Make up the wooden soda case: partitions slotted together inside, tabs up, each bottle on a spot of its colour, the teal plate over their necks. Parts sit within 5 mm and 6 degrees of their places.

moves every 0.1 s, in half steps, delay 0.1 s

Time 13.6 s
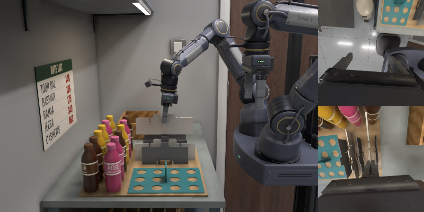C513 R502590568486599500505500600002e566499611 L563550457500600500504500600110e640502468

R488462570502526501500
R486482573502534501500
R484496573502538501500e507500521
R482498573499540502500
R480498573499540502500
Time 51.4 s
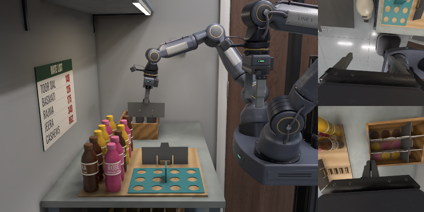C513 R479583622483598500503500600002e564507631 L563550458500600500504500600110e640502468

R464482609501500503500
R469494594
R477508573
R488524543
R494530522
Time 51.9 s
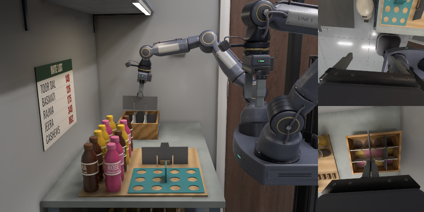C513 R471582646482598500503500600002e558514637 L563550458500600500504500600110e640502468

R498528508
R501518503
R503508499
hold
hold
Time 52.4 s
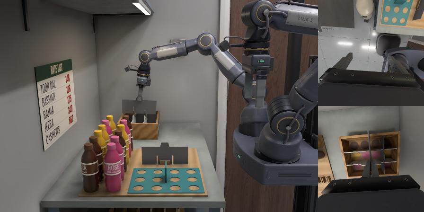C513 R470588648482598501503500600002e557515638 L563550458500600500504500600110e640502468

hold
hold
hold
R501498498
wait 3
R503506499
R503514499
R503518499
R503518499
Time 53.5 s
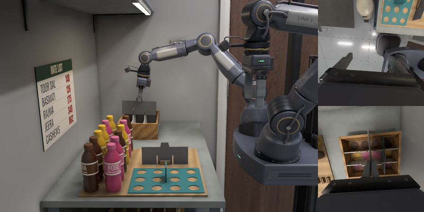C513 R470590647482598501503500600002e557516638 L563550458500600500504500600110e640502468

R504514500
R506510501
R504504500498500499500
R502504501499500497500
R498508499499500493500
